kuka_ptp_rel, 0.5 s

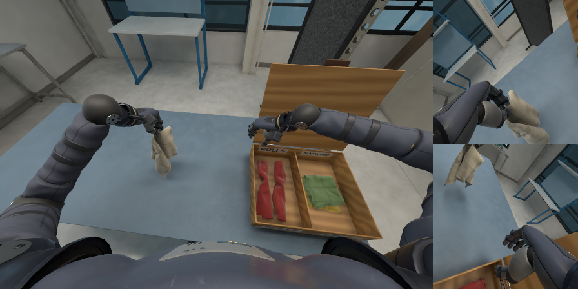R joints 74 60 -87 117 65 -48 21, 497 -172 232, 0 0 -100, 75 66 0, 47, tips 15 16 124, 21 77 125, 4 78 125, -12 78 122, -27 80 110. L joints 31 46 -22 128 45 -93 31, 484 228 293, 0 0 -100, -97 22 0, 0, tips 15 -45 122, 21 -57 125, 4 -54 124, -12 -51 122, -28 -54 109. Torso joints 835. Base. Head 0 54. Camera 123 1 716, 58 0 -81, 0 -100 0

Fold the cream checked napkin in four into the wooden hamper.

R: PTP_REL {A1 0.00, A2 0.06, A3 0.02, A4 0.07, A5 0.00, A6 -0.03, A7 0.00}
R: GRIP(46.8)
L: PTP_REL {A1 0.03, A2 -0.04, A3 -0.02, A4 -0.07, A5 -0.02, A6 0.03, A7 -0.03}
L: GRIP(0.5)
L: SET_thumb({thumb_x -0.6, thumb_y -1.1, thumb_z -0.8})
L: SET_little({little_x 0.0, little_y 1.0, little_z 0.0})
SET_base({forward 0.0, left 0.0, turn_left -0.14})
